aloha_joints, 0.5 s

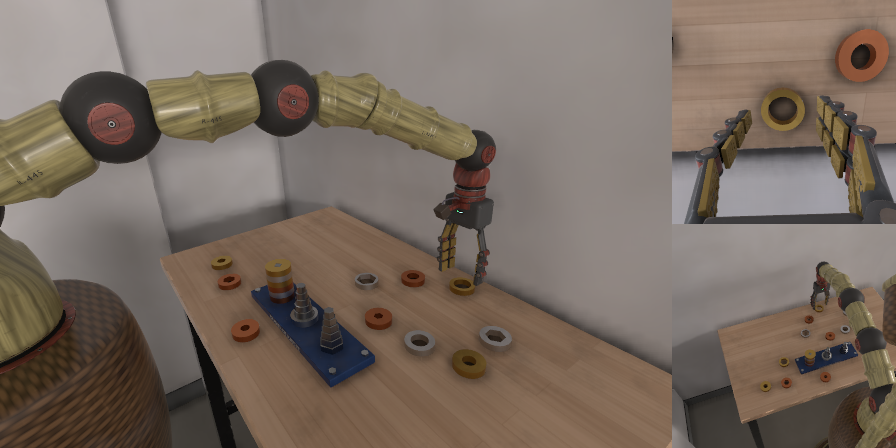R joints 26 70 9 36 0 65 -9, 778 -370 54, -1 1 -100, 31 95 1, 76. Torso joints 324. Base. Camera 3 -643 533, 70 58 -41, 62 -79 -6
[0.462, 1.217, 0.158, 0.631, 0.006, 1.143, -0.153, 0.58, 0.324, 0.000, 0.000, 0.000]

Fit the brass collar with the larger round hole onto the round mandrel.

[0.463, 1.243, 0.148, 0.608, 0.005, 1.140, -0.154, 0.58, 0.324, 0.000, 0.000, 0.000]
